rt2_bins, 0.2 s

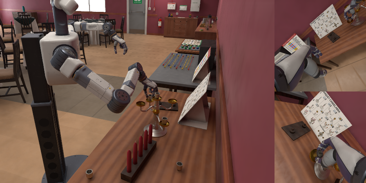R 571 -58 179, 0 1 -100, 100 -7 0, 23, tips 14 27 124, 24 65 125, 6 65 125, -10 41 57, -22 41 51. L 429 400 373, 0 0 -100, -91 42 0, 55, tips 15 -12 125, 24 -82 125, 6 -82 126, -10 -40 66, -21 -39 59. Base. Camera 223 -1291 769, 19 90 -40, 98 -20 2

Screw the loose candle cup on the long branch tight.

0 128 128 128 128 128 63 235 128 133 127 127 127 127 128 126 128 128 128 128 128 128 128 128 128 128 128 128 128 108 128 128 128 128 128 128 128 128 128 128 128 128 128 128 128 128 128 128
